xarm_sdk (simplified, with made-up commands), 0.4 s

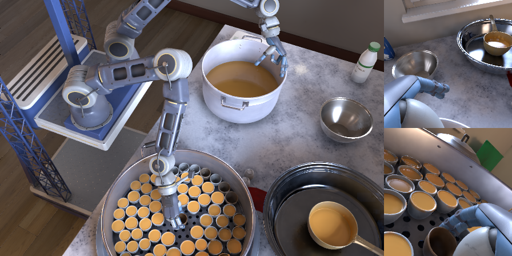R 671 -364 799, 32 -2 -95, 31 -94 13, 33, tips 12 15 104, 20 61 105, 5 59 105, -8 37 47. L 791 193 1058, -17 -61 -77, -96 -9 28, 81, tips 13 10 103, 20 -89 104, 6 -90 106, -9 -34 55. Camera 894 -790 1973, -23 55 -80, 93 38 -1
right.set_servo_cartesian([671.3, -364.2, 798.8, 172.3, -17.2, 20.7])
right.set_gripper_position(343)
right.move_thumb(12.4, 14.7, 104.4)
right.move_index(20.1, 60.7, 105.4)
right.move_middle(4.9, 58.9, 105.2)
right.move_ring(-8.5, 36.5, 46.6)
left.set_servo_cartesian([791.4, 192.5, 1058.3, 159.9, -34.7, -73.1])
left.set_gripper_position(850)
left.move_thumb(13.2, 10.4, 103.2)
left.move_index(20.2, -89.0, 104.3)
left.move_middle(5.7, -89.9, 105.5)
left.move_ring(-8.7, -34.2, 54.9)

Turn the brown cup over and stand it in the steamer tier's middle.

right.set_servo_cartesian([671.3, -364.2, 799.0, 172.3, -17.2, 20.7])
right.set_gripper_position(578)
right.move_thumb(12.8, 5.3, 104.5)
right.move_index(20.2, 72.6, 105.4)
right.move_middle(4.9, 72.3, 105.3)
right.move_ring(-8.4, 35.4, 50.8)
left.move_thumb(13.2, 10.3, 103.7)
left.move_index(20.2, -88.6, 104.7)
left.move_middle(5.6, -90.1, 105.5)
left.move_ring(-8.7, -34.2, 55.0)
